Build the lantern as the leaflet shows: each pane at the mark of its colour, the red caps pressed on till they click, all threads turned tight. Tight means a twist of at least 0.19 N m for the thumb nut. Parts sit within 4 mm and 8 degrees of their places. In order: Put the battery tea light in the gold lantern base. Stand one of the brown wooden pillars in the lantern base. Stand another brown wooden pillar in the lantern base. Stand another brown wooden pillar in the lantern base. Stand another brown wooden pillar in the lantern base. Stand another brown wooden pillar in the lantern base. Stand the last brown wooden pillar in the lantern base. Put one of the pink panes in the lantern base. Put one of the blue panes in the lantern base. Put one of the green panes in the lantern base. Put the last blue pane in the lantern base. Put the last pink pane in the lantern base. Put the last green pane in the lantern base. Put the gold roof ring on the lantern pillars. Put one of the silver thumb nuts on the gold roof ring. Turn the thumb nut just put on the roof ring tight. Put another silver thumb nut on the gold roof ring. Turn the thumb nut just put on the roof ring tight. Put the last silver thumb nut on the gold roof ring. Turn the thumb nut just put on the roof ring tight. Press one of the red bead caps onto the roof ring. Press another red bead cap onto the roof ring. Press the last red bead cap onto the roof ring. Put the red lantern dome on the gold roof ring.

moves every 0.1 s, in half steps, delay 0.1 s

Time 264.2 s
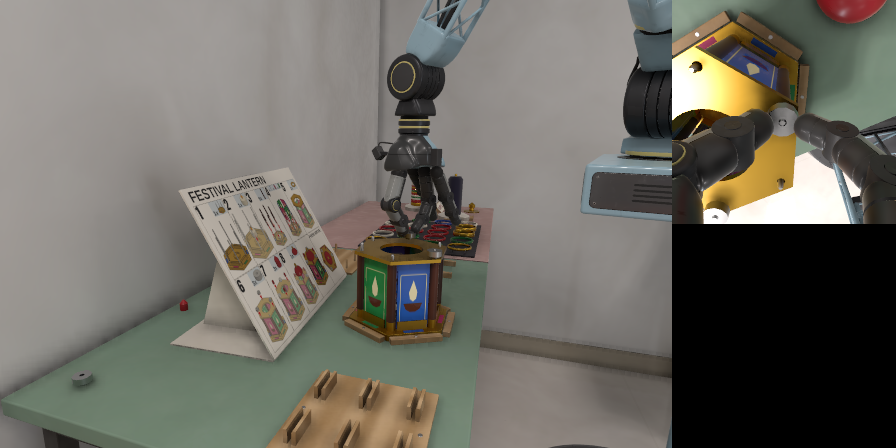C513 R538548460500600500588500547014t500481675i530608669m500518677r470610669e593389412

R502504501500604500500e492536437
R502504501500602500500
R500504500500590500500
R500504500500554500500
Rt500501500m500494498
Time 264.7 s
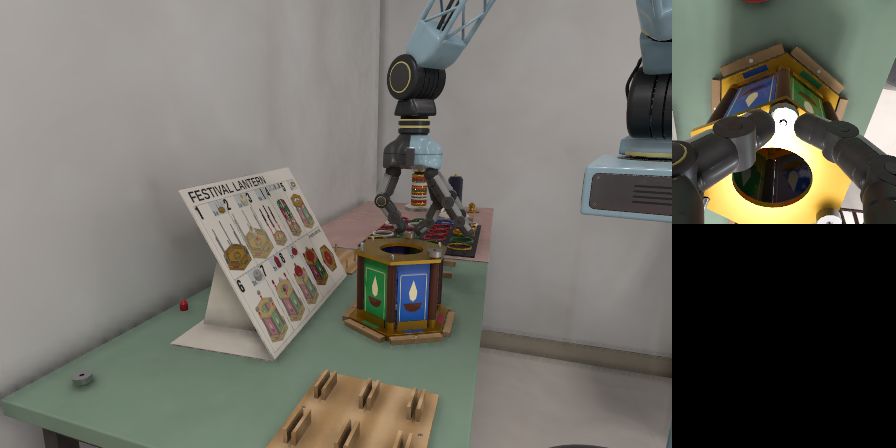C513 R538548460500600500593500463013t500482674i530608669m500518677r470610669e592396399

hold
hold
R500500500500500500500
hold
hold
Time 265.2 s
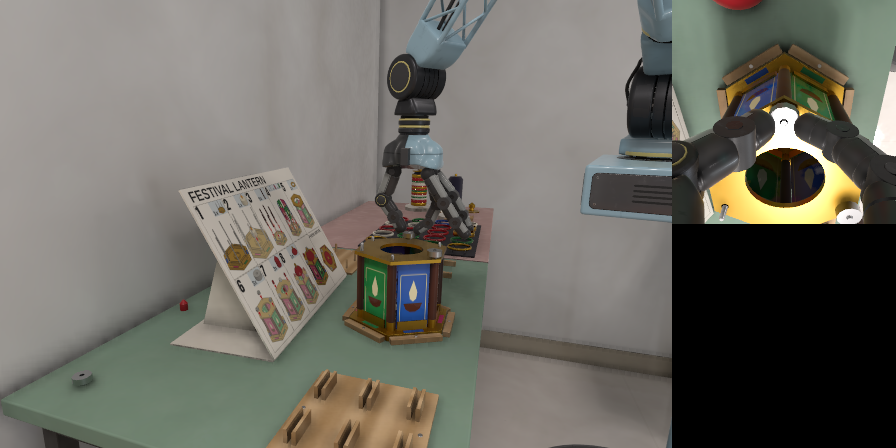C513 R538547460499600500591500459012t500482674i530608669m500517677r470610669e592396399

Rt500502500i500499500m500494499
Rt500503499i500497502m500493498r500504497
Rt500502499i500498501m500494498r500505496
R500506500501494498500t500496501i500506496m500500499
R500508500501474498500t500491502i500515489m500507501r500512491
R500506500500438500500t500488502i500516489m500510502
R502506501500410500500t500489502i500511491m500511503r500510492
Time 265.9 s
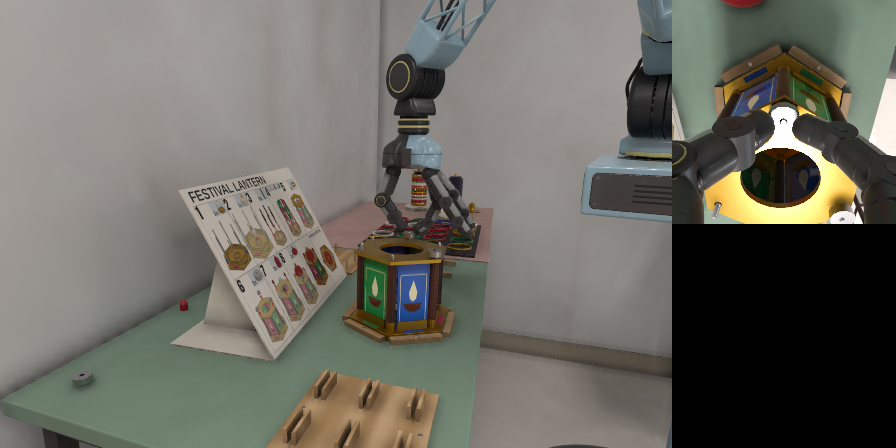C513 R538548460500600500597500477019t500477675i530619662m500520677r470616664e592394402

R503504504500398500500t500494501i500506495m500509502
R500500500500396500500t500498500m500503500r500505496e505470555
R500498500500394500500i500505496
R502500501500394500500m500499500r500505496
R500500500500394500500i500503497m500499500r500503497
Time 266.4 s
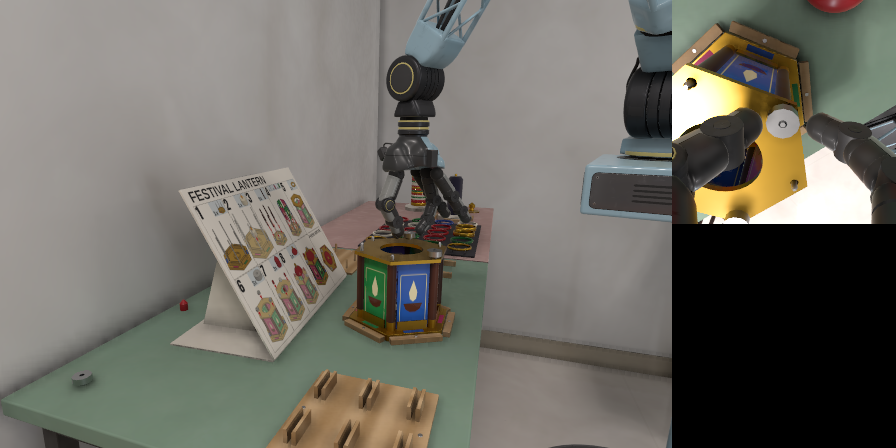C513 R538548460500600500577500564032t500472676i530624658m500527678r470623659e593387417

R500500500500394500500
R500498500500394500500r500502498
R502498501500394500500r500504496
R502500501500394500500e506488545
R500500500500396500500
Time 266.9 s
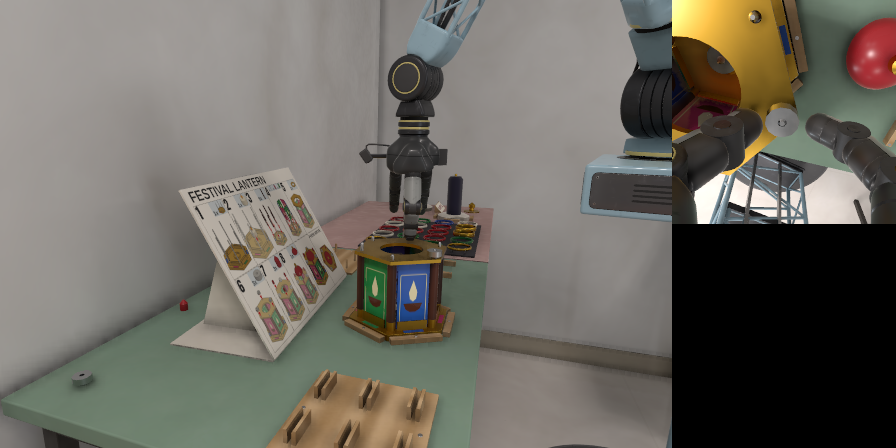C513 R538548460500600500493500600031t500472676i530625657m500526678r470622659e595382431

R500500500500396500500
R500498500500394500500
R502500501499394497500
R500500500499394497500
R499500502500396500500
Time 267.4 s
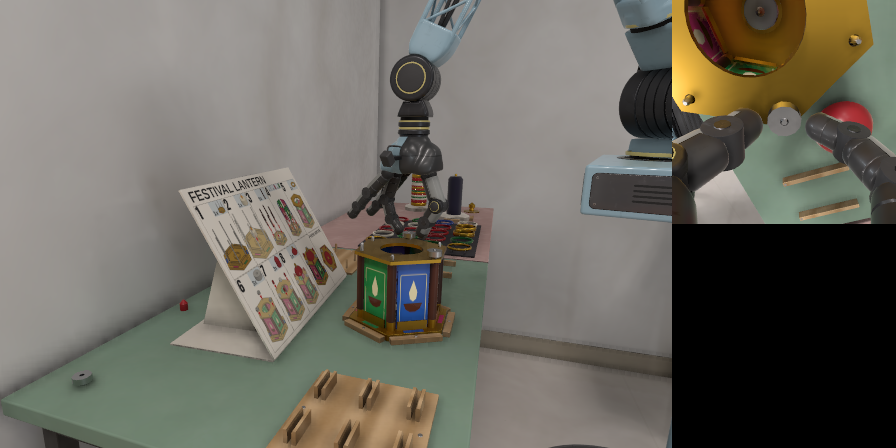C513 R538548460501600500415500553031t500472676i530625657m500526678r470622659e595380442

R499498502500394500500
R503500499500394500500
R500500500500394500500
R502500501498396499500e502498538
R502500501498396499500
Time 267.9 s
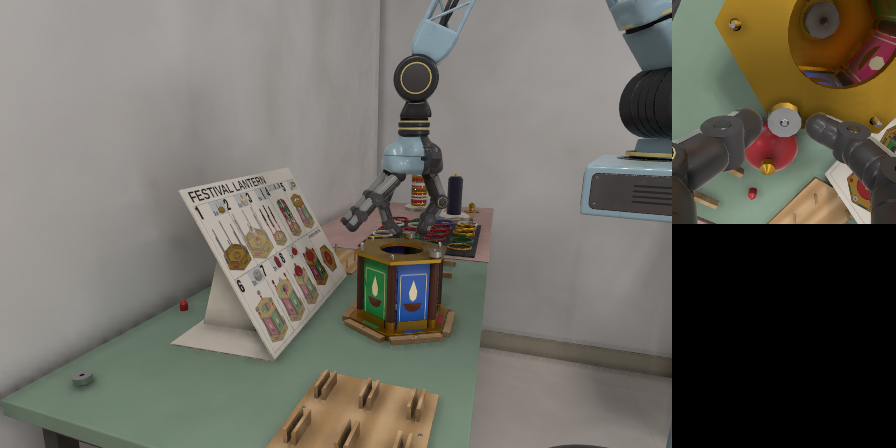C513 R539548460500600500407500462031t500472676i530625657m500526678r470622659e596379453

R500500500500394500500
R499500502500394500500
R500500500500394500500
R500500500500396500500
R500500500500396500500
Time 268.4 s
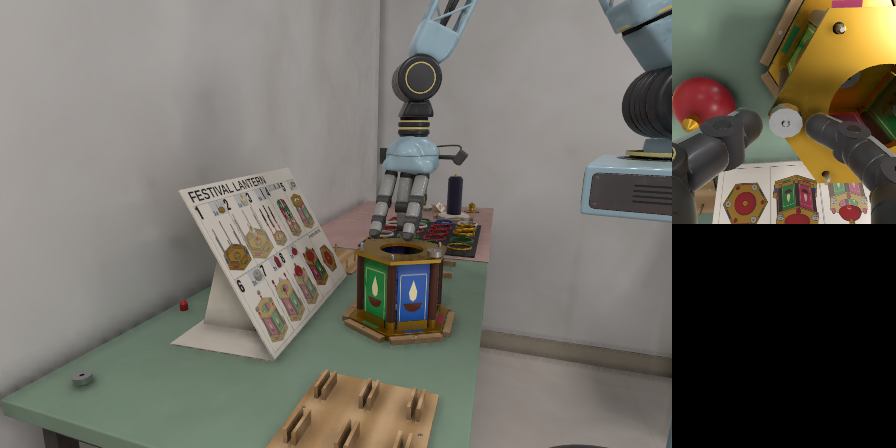C513 R538548460500600500476500403031t500472676i530625657m500526678r470622659e597379463

R502500501500394500500
R502500501501394498500
R500500500501394498500e500506538
R498500499500396500500
R500500500500394500500
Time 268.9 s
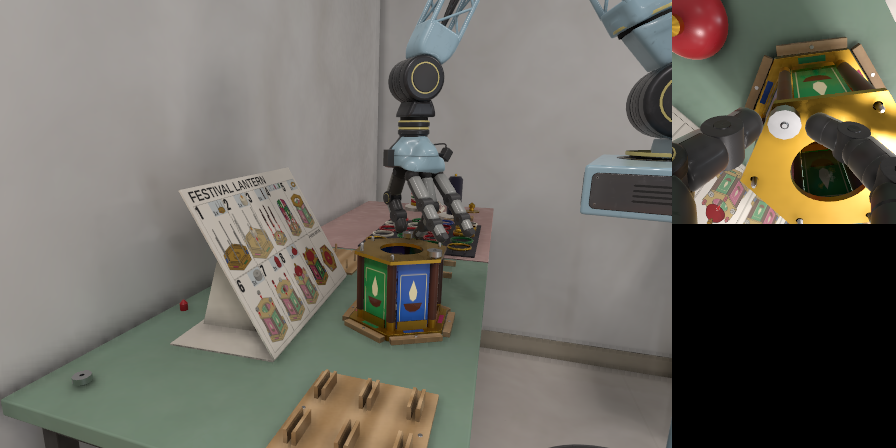C513 R538548460500600500565500424031t500472676i530625657m500526678r470622659e597380474

R501500503500394500500
R500500500498406499500
R500502500498446499500
R500500500500482500500
hold
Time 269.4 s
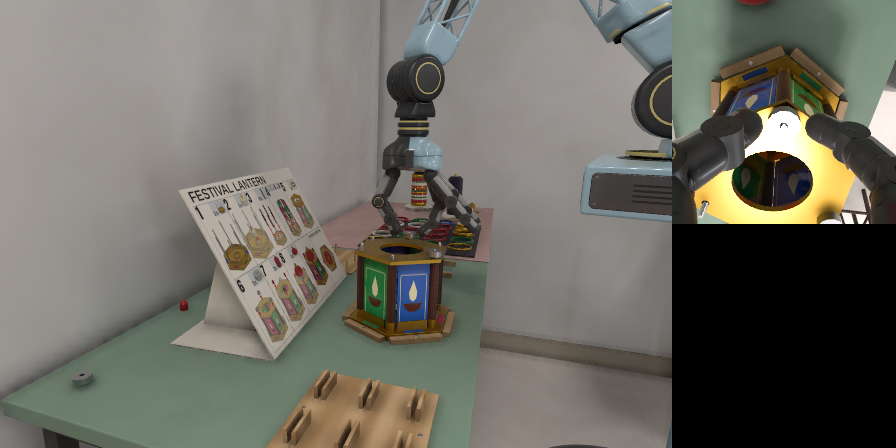C513 R539548460500600500597500476031t500472676i530625657m500526678r470622659e598382483

hold
R499502502500504500500m500499500r500503497
R499502502500504500500t500504500m500496500
R500502500500506500500t500505500m500495500
R500500500500512500500m500495500r500503497
